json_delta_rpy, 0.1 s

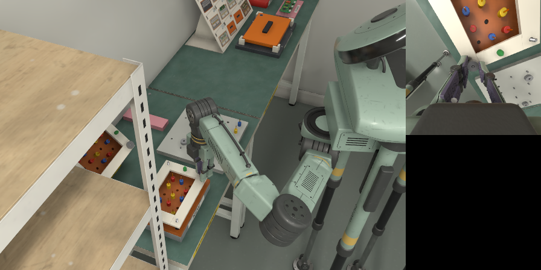R 575 41 80, 0 0 -100, 71 -70 0, 22. Base. Camera 501 899 1094, 6 -71 -71, -100 -8 0

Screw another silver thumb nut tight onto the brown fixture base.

{"arm": {"rotation": {"roll": 0.0, "pitch": 0.0, "yaw": -11.4}, "grip": 0.11}}
